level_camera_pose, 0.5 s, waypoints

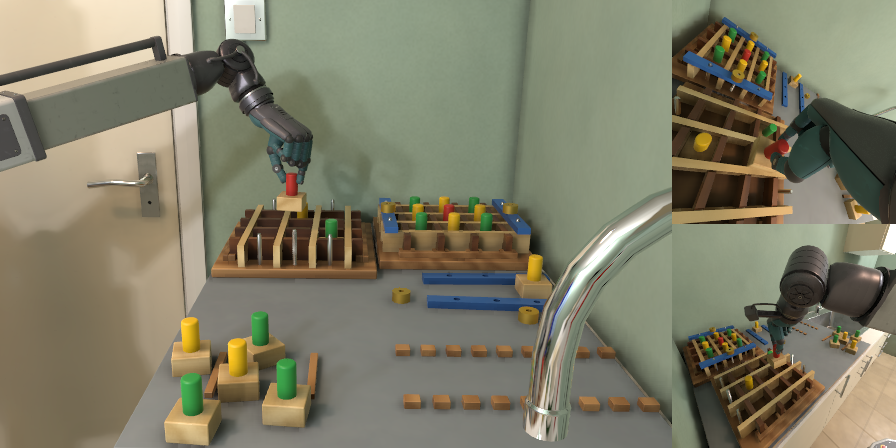R -79 255 1143, 0 100 -2, 93 0 -38, 2, tips 16 31 121, 16 62 122, 7 33 70, -8 29 64, -17 31 56. Base. Camera 1338, 0 29 96, 100 -1 0
R480564536500600498593500462002t500500500i500500500m500500500r500500500l500500500 B500500500

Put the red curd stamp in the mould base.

R483572545500600500596500472000t501511496i502489497r500500499l501500501
